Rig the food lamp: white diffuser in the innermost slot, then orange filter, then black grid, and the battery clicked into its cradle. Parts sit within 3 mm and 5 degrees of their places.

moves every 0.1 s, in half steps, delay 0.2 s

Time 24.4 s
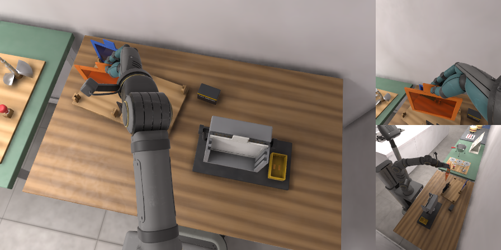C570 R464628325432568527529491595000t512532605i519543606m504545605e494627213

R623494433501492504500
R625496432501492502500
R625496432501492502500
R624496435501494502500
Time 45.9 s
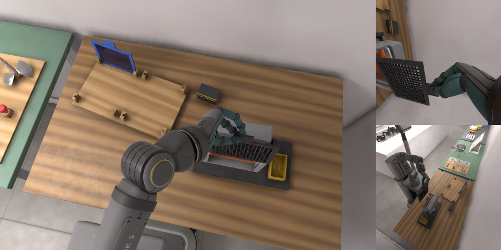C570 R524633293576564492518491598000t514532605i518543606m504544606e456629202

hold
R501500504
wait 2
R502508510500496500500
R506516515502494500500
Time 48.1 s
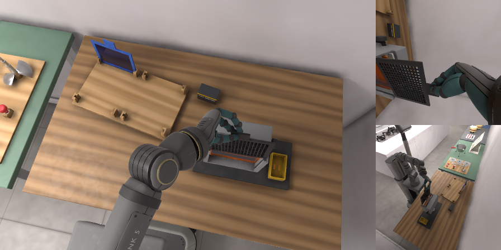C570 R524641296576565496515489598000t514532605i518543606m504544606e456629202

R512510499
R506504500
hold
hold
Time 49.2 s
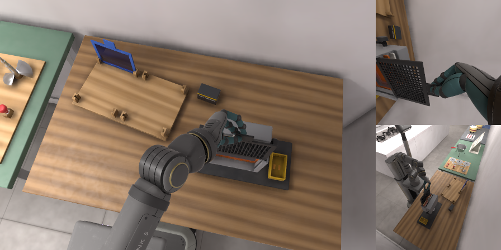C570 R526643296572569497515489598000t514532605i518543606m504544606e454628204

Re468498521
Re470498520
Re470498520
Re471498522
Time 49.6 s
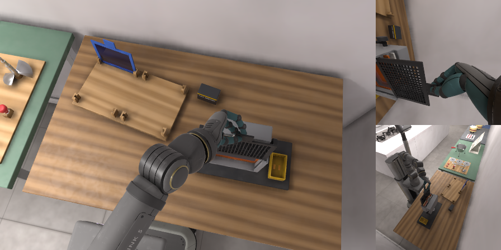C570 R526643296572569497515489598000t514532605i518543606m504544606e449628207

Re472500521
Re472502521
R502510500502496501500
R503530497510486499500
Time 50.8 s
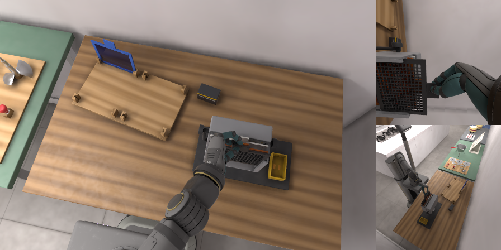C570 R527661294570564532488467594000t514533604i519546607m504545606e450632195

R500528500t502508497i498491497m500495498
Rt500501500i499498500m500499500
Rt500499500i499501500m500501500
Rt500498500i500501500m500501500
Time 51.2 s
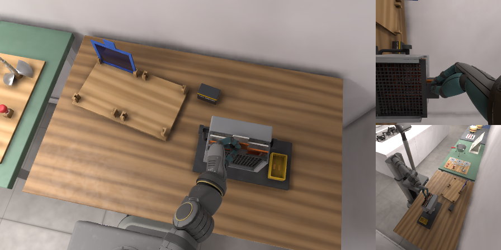C570 R527669294567564537483464592001t514533604i519547607m503546607e460635187

R502498500t500498500i500501500m500502500
Rt500497500i500502500m501502500
Rt500495500i500505499m501505499
Rt500497500i499504498m500503498
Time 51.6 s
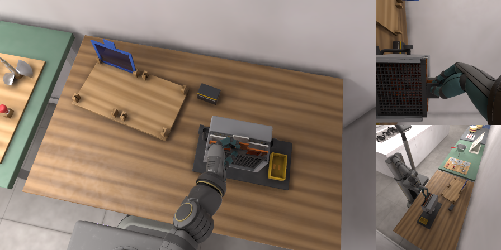C570 R527669294567564537483464592006t513531604i519550607m503549607e460636187

Ri499501498
Ri499499499
Rm500499500
Rm500499500
Rt499500500i500499500
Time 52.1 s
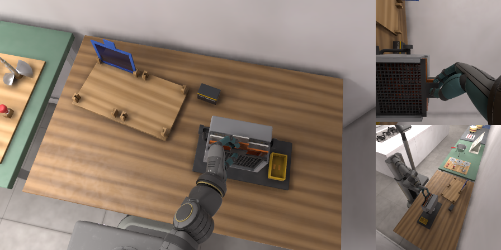C570 R527668294567564537483464592011t513528604i518551605m503551605e460636187

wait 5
R491480496e472494505
R482458494t500498500i500502500m500502500e449490511
R474434504496500499500e430480532
R473426523488500501500t500497500i500502500m500503500e432474559
R481426565476502502500t500495500i500505500m500505500e452464603
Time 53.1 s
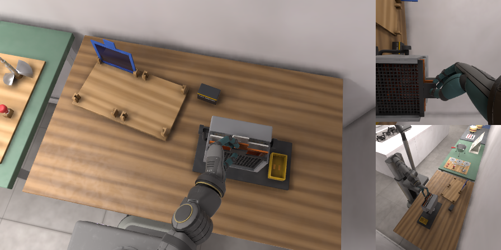C570 R525664293568563537483464592012t512527604i518552605m503551605e453634189

R488438600464502505500t500497500i500502500m500503500
R492458630458506505500t500493500i500507500m500507500
R490478639458510505500t500498500i500502500m500502500
R487500642464516503500t500493500i500507500m500507500
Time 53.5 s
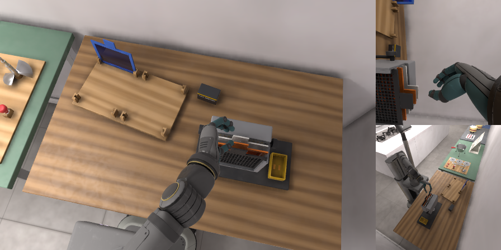C570 R522652304567569526484479596020t512523604i518556605m503556605e449628209

R484516638469520502500t501498500i500501500m500501500
R483536634475524498500t501493500i500506500m500507500
R481552627481528497500t500498500i500501500m500501500
R480572617488530493500t500493500i500507500m500507500
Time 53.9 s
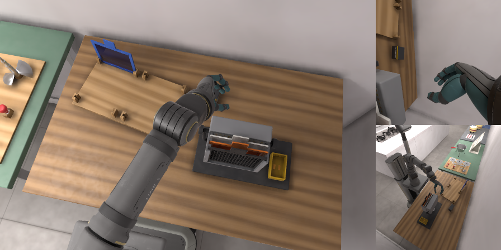C570 R520653327566575503494501600030t513518604i518561605m503561605e461629233

R480586606492530494500t500498500i500502500m500501500
R482600591498528492500t500493500i500507500m500507500
R485610578502526493500t500498500i500501500m500501500
R486618566506524492500t500493500i500506500m500506500
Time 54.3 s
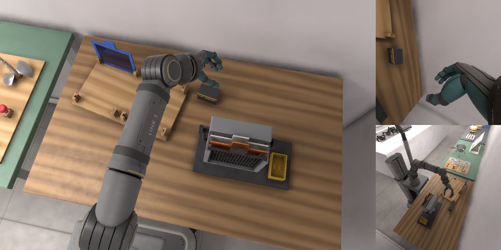C570 R516665347567572485512510599040t513513604i518566605m503566605e465640255

R488620559508524492500t500498500i500502500m500501500
R489622552511522493500t500493500i500507500m500507500
R491616546511522493500t500493500i500507500m500508500
R492598535509518496500m500507500
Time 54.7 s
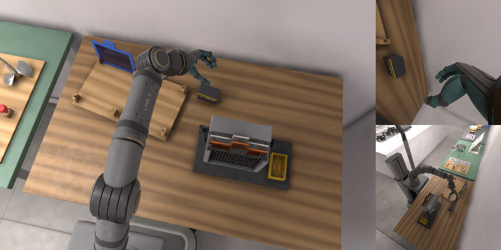C570 R514686358567570476527506596050t512508605i518570605m503570605e462651268

R494574526507512496500
R498542515503506497500
Ri500501500
hold
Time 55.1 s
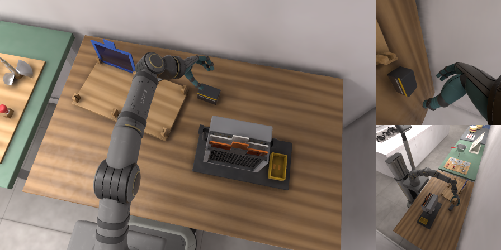C570 R512702364567569473537500593063t512502605i518577605m503577605e460660275

hold
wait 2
R501500498
R501500496
hold
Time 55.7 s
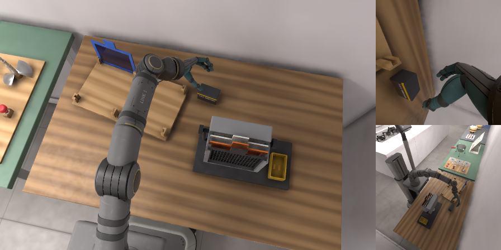C570 R512703365567569473537500593064t512501605i518578606m503577605e460661275

R501498498
hold
hold
R507518494500500502500
R512538491t500501500i500499500m500499500
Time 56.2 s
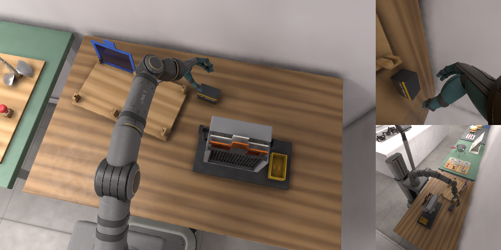C570 R512703364567569473537500593064t512501605i518578606m503577605e460660275

R517552487t500504500i500498500
R517554487t500502500i500499500m500498500
R516552490500498502500t500502500i500499500m500499500
R515548492t500506500i500496500m500497500
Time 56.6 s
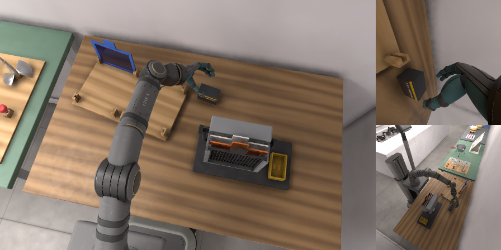C570 R514711362567569473538500593060t513503605i518576606m503577605e461660275

R513542495t500502500m500497500
R511538495t500504500i500498500m500498500
R508526498t500499500i500499500m500498500
hold
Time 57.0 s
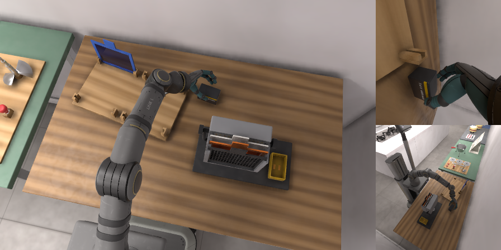C570 R516718361566570474537500593054t513507605i518573605m503574605e461661275

R502502500t500499500
Rt500502500i500498500m500497500
Rt500504500i500496500m500495500
Rt500504500i500496500m500495500
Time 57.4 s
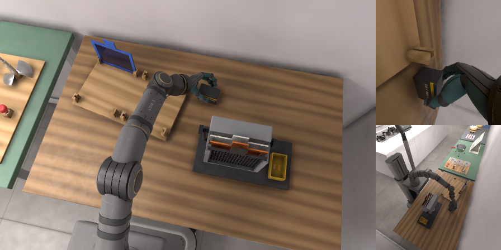C570 R517721361566570474537500593053t513506605i518572605m503572606e461662276

Rt500504500i500495500m500495500
Rt500504500i500495500m500495500
Rt500504500i500495500m500494500
Rt500504500i500495500m500494500
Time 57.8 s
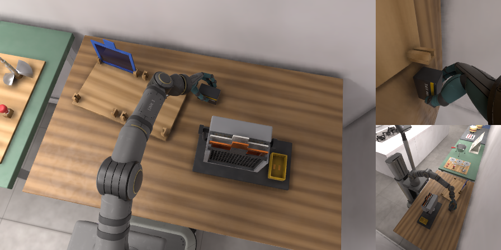C570 R517720361566570474537500593043t513511605i518567606m503566606e461662276

Rt500504500i500495500m500494500
Rt500499500i500494500m500500499
Rt500503499i500498499m500498499
Rt500509499i500496499m500497499
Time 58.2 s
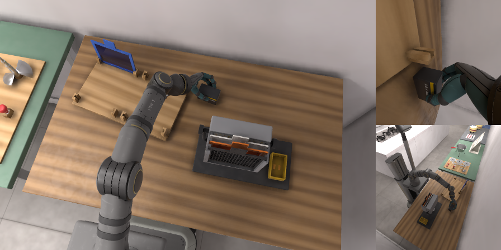C570 R517720361566570474537500593037t513512605i518563606m503562606e461662276

Rt501515498i500494499m500495499
Rt501515498i500492499m500495499
Rt501515497i499491498m500494498
hold
hold
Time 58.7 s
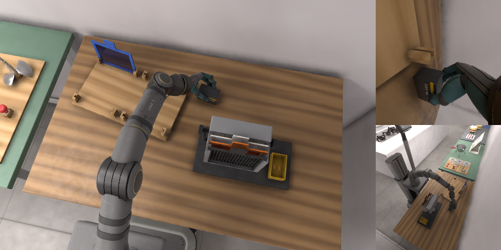C570 R517720361566570474537500593036t513514605i518562605m503562605e461662276

R502480500
R502458500
R502432500
R500416498
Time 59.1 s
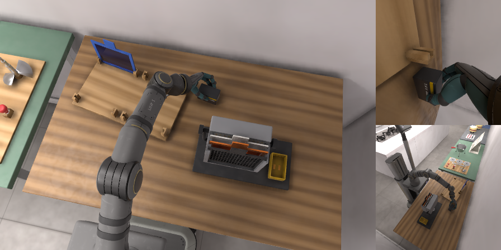C570 R517719361566570474537500593035t513514604i517561605m503561605e461662275

R500402498
R500394498
R500404500
R500426500
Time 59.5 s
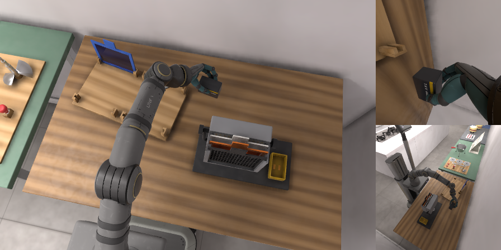C570 R517702361566570474537500593035t513514604i517561605m503561605e462656272

R500456500
hold
Rt499514498
hold
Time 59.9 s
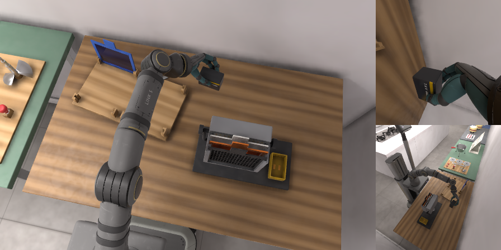C570 R517693361566570474537500593035t513514604i517561605m503561605e462655271

hold
B497496500
B491486499
B482472499
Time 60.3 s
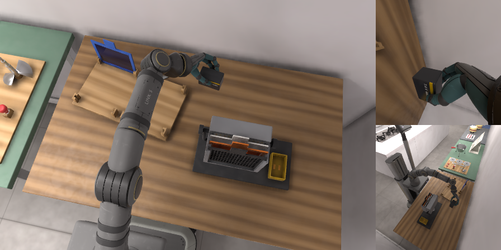C570 R517693361566570474537500593035t513513604i517561605m503561605e463655271

B475461498
B472457498
B475462498
B482473499
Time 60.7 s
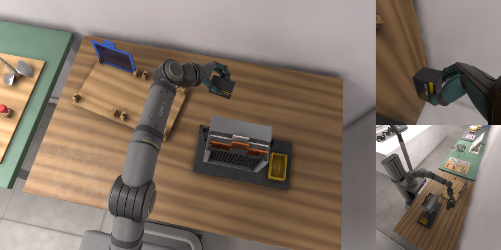C570 R527693351566570473537500593035t513513604i517561605m503561605e470655264

hold
hold
hold
hold
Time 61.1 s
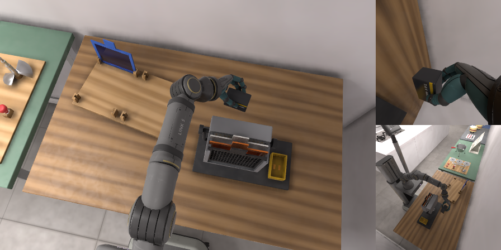C570 R536693343566570473537500593035t513513604i517561605m503561605e480655254

hold
hold
hold
R499474498
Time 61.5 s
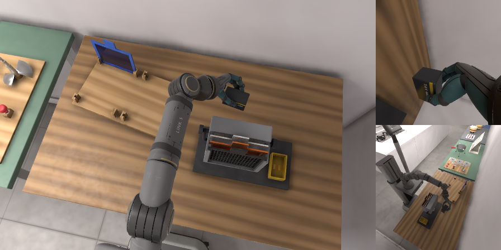C570 R535693344566570473537500593035t513513604i517561605m503561605e480655254

R501448496500498500500
R505414488500492500500
R510400477500484500500
R518404460500474500500
R523426446500464500500
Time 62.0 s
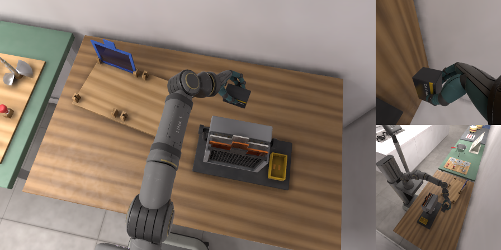C570 R536684343567570475535500594035t513513604i517561605m503561605e481652252

R529458437500456500500
R528482433500454500500
R528502433500454500500t499515498i500492499
R526514433500454500500
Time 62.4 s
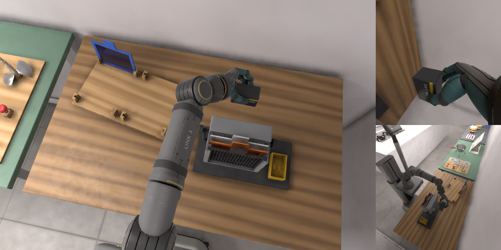C570 R539672336570570487517500599035t513513604i517561605m503561605e482641240

R528524435500454500500
R528528435500456500500
R530532434500456500500
R534540431498456501500t503512498i500490498m501491498
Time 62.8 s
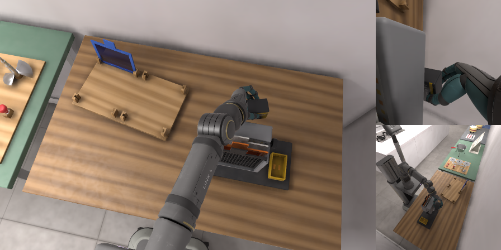C570 R544675324571570511485500599035t512514605i518561606m503562605e485632221

R541550421496456501500
R546560414497454503500
R501498504500504500500 B500500500
R503500505
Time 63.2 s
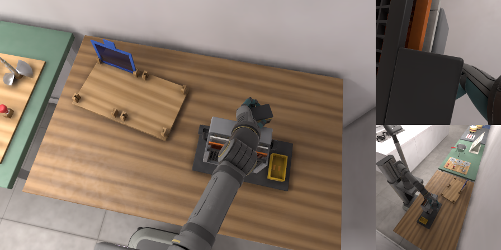C570 R546676318569568526465500594035t504526602i516574606m501573607e487630214

R503500503502500501500
hold
hold
R500504494
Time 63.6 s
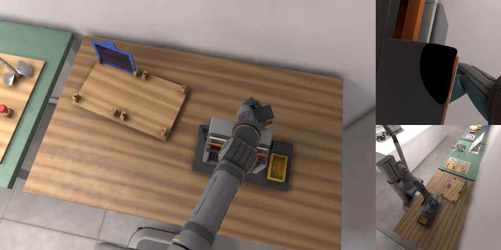C570 R547675319570567524467500594035t507522603i518570606m503569607e486631215

R501504496m500487497
R501502498
R501502498
R502500499
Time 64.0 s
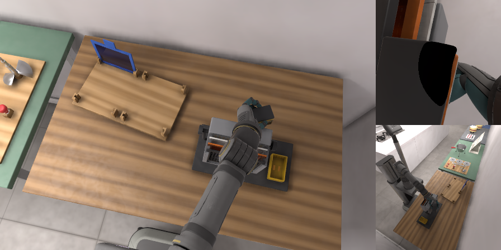C570 R547675319570567525467500594035t508521604i518569606m503568607e487631215

hold
R499500498
R499500498
R499500498
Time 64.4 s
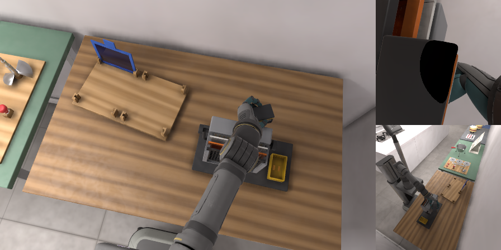C570 R547675320569567525466500594035t509521604i518569606m503568607e487631216

R499500498
hold
Rt501507498
hold
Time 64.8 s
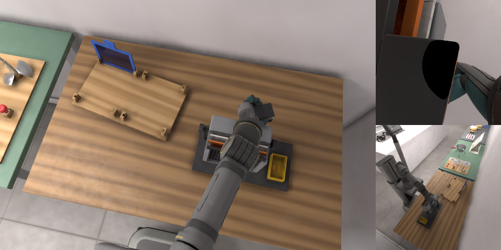C570 R547675321569568525467499594035t510521604i518569606m503568607e488631217

Rt500508498i500482497m501488497
R497494497t501509498
R498490501t501510498i500481497m501487497
R499480504
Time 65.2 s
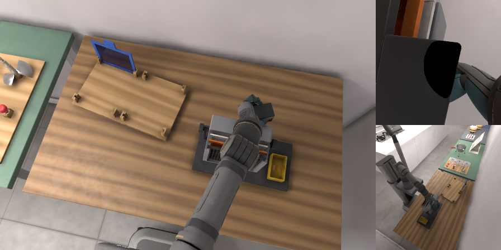C570 R547675321569568525467499594035t510521604i518569606m503568607e488631217

R499468504t499511497i500482497m501488497
R499454504
R501444502t496514496i500485497m501492498
R501436502
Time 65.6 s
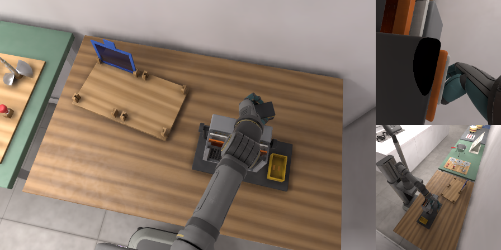C570 R548672322569568525467499594035t512518604i518566606m504564606e488632218

R501428502
R500428500t500515497i499489498
R500434500
R500454500
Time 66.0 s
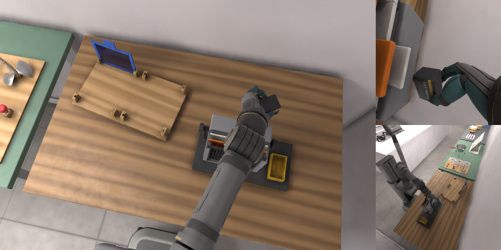C570 R548663322569568525466499594035t508516604i519564606m504564606e488632218

hold
Rt503516496
hold
hold
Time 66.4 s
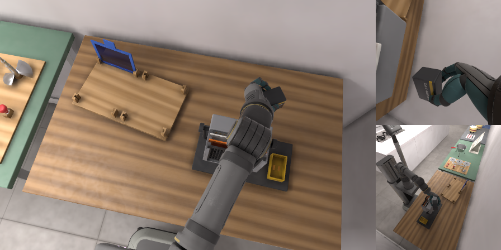C570 R547654322569568525466499594035t507516604i518563606m504564606e489632219

hold
hold
R501500502
hold
hold
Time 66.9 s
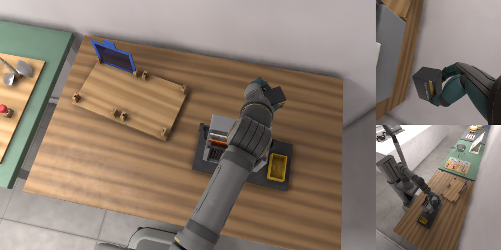C570 R547654322569568525466499594035t507516603i518563606m504564606e489632219

R500498500
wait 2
R513496486500492500500
R527494470498484501500
R548492446498472501500
R561490432498462501500t503516497m499493499
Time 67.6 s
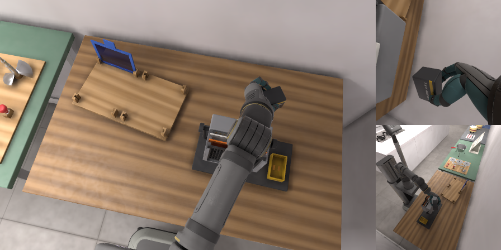C570 R548654322568568527464499593035t507516603i518563606m504564606e490632218

R569488424498456501500
R572488421499454502500
R571496422501454502500
R569506422501454502500
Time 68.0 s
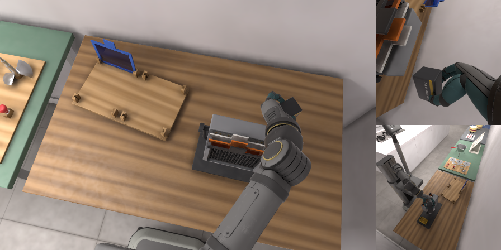C570 R558652311561569540444500583035t508516604i518564606m504563606e497634213

R563524424498452501500
R556544430498452501500
R545572436496454501500
R535596443496458501500
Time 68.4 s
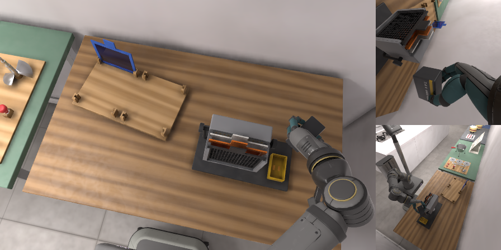C570 R568653299548569554426500567035t508516604i518563606m503563606e507639211

R521614453496462501500
R513624462498464501500
R506628469498468501500
R502628477498470501500
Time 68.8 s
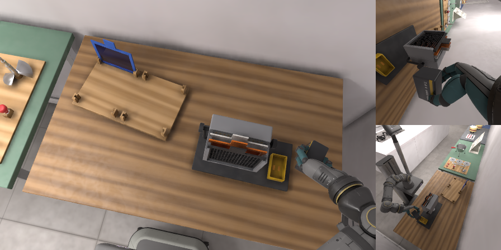C570 R575668289533570563411500545035t508516604i518563606m503563606e518649210

R498622492498474501500
R491610513498478501500
R486592535498486501500
R482574548498492501500
